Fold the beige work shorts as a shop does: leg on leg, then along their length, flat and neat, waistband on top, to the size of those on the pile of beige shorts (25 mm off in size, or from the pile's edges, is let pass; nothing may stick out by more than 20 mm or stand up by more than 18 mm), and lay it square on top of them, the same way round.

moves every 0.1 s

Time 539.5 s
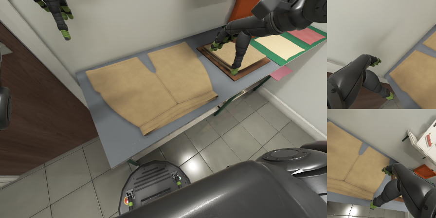C560 R551555326500600500466500594096t515488623i521606624m504606625r487607622l472604602e628520267 L433545341500600500534500406096t515512623i521394624m504394625r487393622l472396602e409553274 E480550

R499499499 L499499499m500501500r500501500
R497500498500497500500t500503501i500498501m500499500r500499500l500499501 L499501499500501500500t500497501i500502501r500502500l500501501
R494502496500494500500t500508502i500496501m500498500r500497500l500498501 L499504499500503500500t500492502i500504501m500502500r500503500l500502501e495501497
R491504494500490500500t500502500i500499500m500499500 L498507500500505500500t500498500i500501500m500501500e491502495
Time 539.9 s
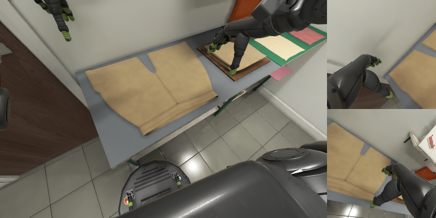C560 R549556326500600500461500592096t515493624i521602625m504605625r487604622l472603603e628521267 L433546341500600500531500405096t515507624i521398625m504395625r488396622l472397603e408553274 E480550

R489505494500488500500t500510502i500495501m500495500r500497500l500498501 L497508500500506500500t500490502i500506501m500506500r500503500l500502501e490503494
R488506494500486500500t500498500i500499500m500497500 L497509500501507500500t500502500i500501500m500503500e490504493
R487506493501485500500t500499500m500499500r500499500l500502499 L498511500501508500500t500501500i500501500m500501500r500501500l500498499e490505492
R487507492501483500500t500499500i500499500m500499500r500498500l500499501 L498512500500509500500t500501500i500501500m500501500r500502500l500501501e491506493
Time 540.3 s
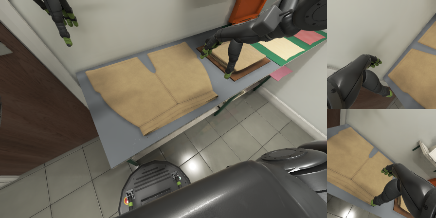C559 R545559323500600500444500583093t515493625i521601625m504602625r488602622l472603603e628523269 L432551342499600500522500402093t515507625i521399625m504398625r488398622l472397603e404555271 E480550

R486508492500482500500t500499500i500499500r500499500l500501500 L498513500500509499500t500501500i500501500m500501500r500501500l500499500
R484509492500482500500t500501500m500499500r500497500l500497501 L497513501500509499500t500498500i500502500m500501500r500503500l500503501
R484508491500481500500t500507501i500496501m500498500r500496500l500496502 L497513501500509500500t500491501i500505501m500502500r500504500l500504502
R483509490500480500500t500501500i500497500m500497500r500498500l500498501 L497514501500510500500t500498500i500501500m500501500r500503500
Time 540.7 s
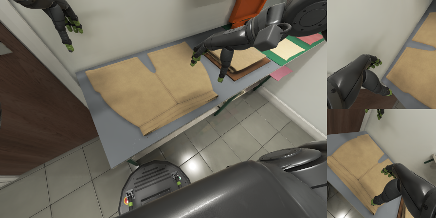C560 R539562320501600500424500565087t515497625i521598626m504600625r488599622l472597606e628523271 L431556343500600500509500400084t515501625i521403626m504400625r488402622l472403606e401558269 E480550

R483509491500480501500t500504501i500497501m500498500r500497500l500499501 L497515501500510500500t500491501i500506501m500504500r500503500l500501501
R482510491500480501500t500514501i500493501m500495500 L496515501500510500500t500502499i500501499m500503500
R482509491500479501500t500501500i500500499m500499500r500497500l500499500 L497515501500511500500t500497500i500502500m500502500r500503500l500501500
R482510490500478500500t500505500i500497500m500497500r500497500l500499501 L497515501501511499500t500487500i500506500m500504500
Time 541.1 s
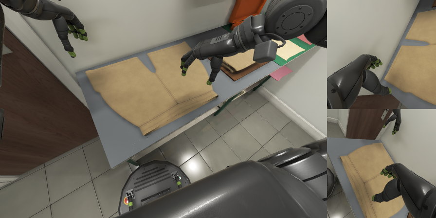C560 R532567317500600500409500540077t515503626i521593626m504597625r488596622l472596606e625520274 L430563344500600500494500400080t515499625i521406626m504403625r488405621l472404607e400563266 E480550

R482510491500478500500t500492498i500503499m500497500l500501500 L497516501501511499500t500501500i500501500m500501500r500503500l500502501
R482510491500479500500t500497499i500498500m500495500r500497500l500498501 L497515501500510500500t500493500i500506500m500504500
R483509491500479501500t500498499l500498501 L497515501500510500500t500506499i500499500r500502500l500502501
R483509491500480501500t500502499i500497499m500497500r500497500l500497501 L497514501500510500500t500501499i500501500m500501500r500502500l500502501
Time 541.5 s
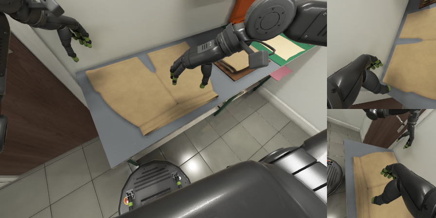C560 R525571314500600500401500512077t515500625i521592626m504592625r488593622l473594608e620516281 L429569345500600500480500402071t515495625i521410626m504407625r488407621l472406608e399567264 E480550

R483509491500480501500i500497500m500498500l500499501 L497515501500510500500t500490499i500507500m500505500r500503500l500503501
R483509491500481500500t500504500i500497500m500497500r500497500l500498501 L497514501500510500500t500502500i500499500m500501500r500503500
R484509491500481500500t500509501i500495501m500496500r500497500l500497501 L497514501501510500500t500491500i500504500m500505500r500504500l500503501
R485508491500482500500t501517500i500491500m500494500r500497500 L497513501501509500500t500504499i500499499
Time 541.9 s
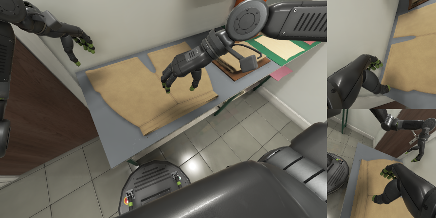C560 R519575310500600500401500485066t515507625i521587626m504588625r488589622l473590609e614513288 L428576345500600500466500406063t515490625i521413626m504411625r488411621l472409609e398570263 E480550

R487508492500483500500t500502500i500499500m500499500r500497500l500498501 L498512501500508500500t500504499i500498499m500501500r500501500l500502501
R488507493500485500500t500508499i500496499m500496499l500498500 L498510500500508499500t500502500i500499500m500501500r500502500
R488507493500486500500t499495500i500501500m500498500r500497500 L498510500500507500500i500501500r500501500
R489506494500487501500 L498509500500506500500t500498500i500502500r500503500l500503500
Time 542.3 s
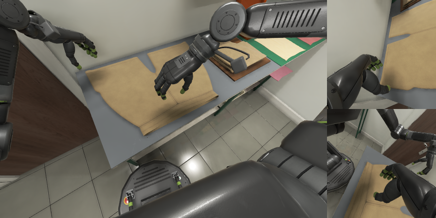C560 R514578308500600500407500464056t515513625i521584625m504584625r488586622l473588609e607512295 L428580346500600500456500410064t515492625i521413625m504412625r488413621l472411609e398572262 E480550

R491505494500489501500i500501500l500499500 L499507500500506500500t500491500i500505500m500502500
R494503496500492500500 L499505500t500499500i500502500m500503500l500500499
Lt500493500i500505500m500503500l500499500
R499499499 Lt500503500i500499500
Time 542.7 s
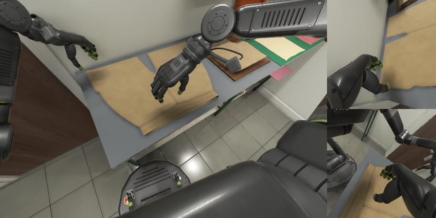C560 R512580307500600500410500456060t515509625i521584625m504584625r488585622l473587609e603512298 L427582346500600500452500412055t515487625i521417625m504415625r488415621l472412609e399573261 E480550

Li500499500
hold
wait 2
R500498498 L500498498
L500498498500501500500
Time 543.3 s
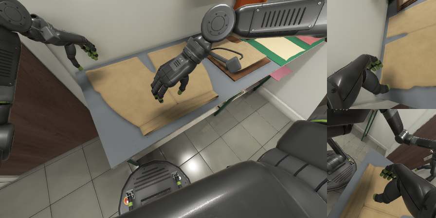C560 R512580307500600500410500456060t515509625i521584625m504584625r488585622l473587609e603512298 L427582346500600500453500412060t515490625i521416625m504415625r488415621l472413609e399573261 E480550

hold
hold
hold
R498499499 L498498498 B500500499
R496499498500499500500 L495498495500499500500 B501499497
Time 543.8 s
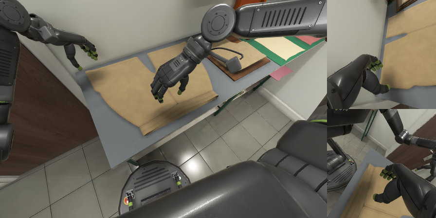C560 R511579307500600500410500456060t515509625i521584625m504584625r488585622l473587609e603512299 L427582346500600500452500412060t515490625i521416625m504415625r488415621l472413609e398573261 E480550

R492499496500498500500 L490499492500498500500 B502497493
R489499496500498500500 L486500489500497500500 B502495490
R487499495500497500500 L483499487500497500500 B502494487
R484499493500497500500 L480498483500497500500 B503494484
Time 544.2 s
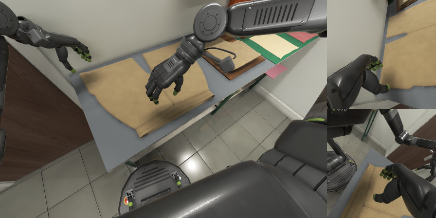C560 R507579305500600500412500452060t515509625i521584625m504584625r488585622l473587609e598511301 L421582342500600500455500411060t515490625i521416625m504415625r488415621l472413609e394574257 E480550

R481499492500496500500 L477498481500497500500 B504493482
R479499492500496500500 L474500479500496500500 B504492480
R478499491500496501500 L472500477500495500500 B504491479
R479499490500496501500 L473498476500495500500 B505491478
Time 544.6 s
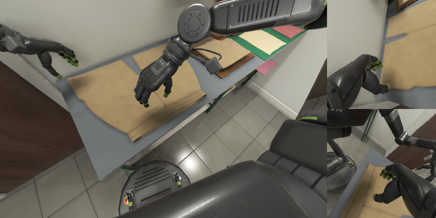C560 R498579302500600500415500448060t515509625i521584625m504584625r488585622l473587609e590508305 L411582333500600500461500408060t515490625i521416625m504415625r488415621l472413609e388576248 E480550

R479499489501495500500 L473498475500495500500 B505491478
R478499490501495500500 L474499476500496500500 B504492478
R479499490500495500500 L475500476500496500500 B504492480
R481499490500496501500 L477499477500496500500 B504492481
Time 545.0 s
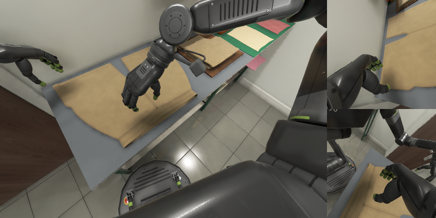C559 R490579298501600500419501442060t515509625i521584625m504584625r488585622l473587609e581506309 L401582324500600501466501406060t515490625i521416625m504415625r488415621l472413609e383577238 E480550

R483499490500496501500 L479498479500496500500 B504493483
R486499492500497501500 L484499482499497500500 B503494485
R489499493500498500500 L486499484499497500500 B503495488
R492499494500498500500e491504505 L490499488 B502496491
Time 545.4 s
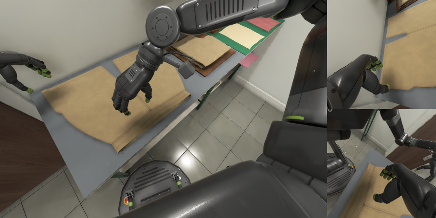C560 R484579295500600500421500439060t515509625i521584625m504584625r488585622l473587609e574506310 L394582317500600500471500404060t515490625i521416625m504415625r488415621l472413609e379577231 E480550

R495499496e495507505 L494498492500499500500 B501498494
Re498507504
L500499498
hold
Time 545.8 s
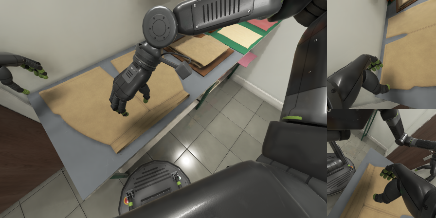C560 R483579295500600500421500438060t515509625i521584625m504584625r488585622l473587609e574508312 L393582316500600500471500404060t515490625i521416625m504415625r488415621l472413609e379577229 E480550

R501499499
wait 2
R501499500
R503499502
R506498505501502500500
R510497510502503499500
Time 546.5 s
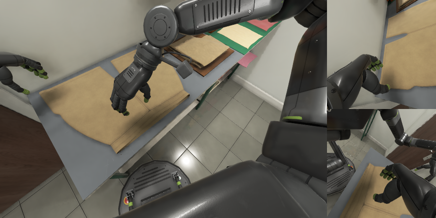C560 R484579296500600501421500439060t515509625i521584625m504584625r488585622l473587609e575508311 L393582316500600500471500404060t515490625i521416625m504415625r488415621l472413609e379576230 E480550

R513495515504504498500e510491492
R517494519504505498500e513490490
R521492522505507498500e517490488
R526491526505509498500e522491486
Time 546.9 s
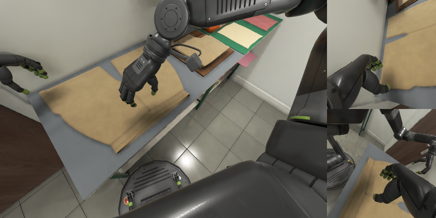C560 R490577303503600506417506445060t515509625i521584625m504584625r488585622l473587609e581504308 L393582316500600500471500404060t515490625i521416625m504415625r488415621l472413609e379577230 E480550

R531490528506510498500e524491483
R535488530506510497500e527491480
R539486530506511497500e529492477
R543484529506513498500e531494475
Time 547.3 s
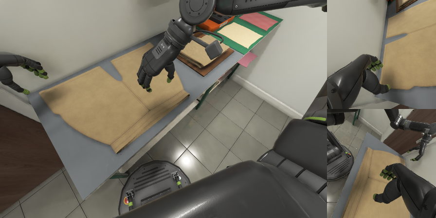C560 R503573315507599513410512458060t515509625i521584625m504584625r488585622l473587609e591501300 L393582316500600500471500404060t515490625i521416625m504415625r488415621l472413609e379576230 E480550

R547484527505514499500e534497473
R549484525504514500500e535501471
R551486522503514501500e535505470
R551487518503514502500e534510470
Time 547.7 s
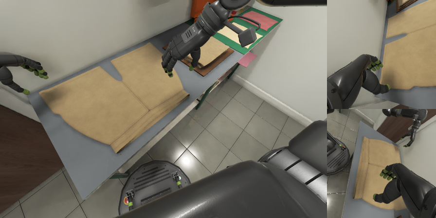C560 R522567326509598517404513477060t515509625i521584625m504584625r488585622l473587609e606502289 L392582316500600500471500404060t515490625i521416625m504415625r488415621l472413609e379577230 E480550

R550489514502513502500e534514470
R548493509500512503500e532520472
R544497505499511505500e531525474
R540502502498510506500e529530476
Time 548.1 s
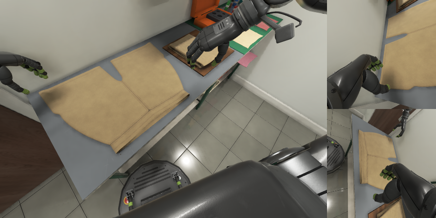C560 R541564331507599516400508494060t515509625i521584625m504584625r488585622l473587609e620510277 L392582316500600500471500404060t515490625i521416625m504415625r488415621l472413609e379576230 E480550

R534506499497508507500e525534480
R526510497496506507500e521538485
R518512496495504508500e516540491
R510515494495501508500e511541497
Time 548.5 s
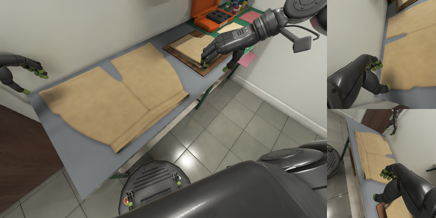C560 R552568330497599510400496503060t515509625i521584625m504584625r488585622l473587609e629526271 L392582316500600500471500404060t515490625i521416625m504415625r488415621l472413609e378577230 E480550

R501516493495498508500e508543501
R493516493495496507500e502543509
R486516493495494507500
R479514492495491506500e493539520
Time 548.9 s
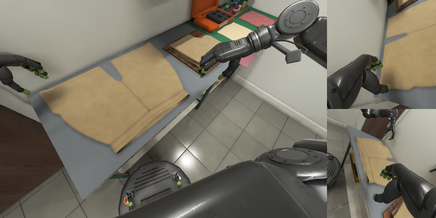C560 R550575328485599502401485499060t515509625i521584625m504584625r488585622l473587609e630542273 L392582316500600500471500404060t515490625i521416625m504415625r488415621l472413609e378577230 E480550

R474512492496489505500e489537523
R469509491497487504500e484533528
R467507490498487502500e482528528
R467505490499486501500e480520529
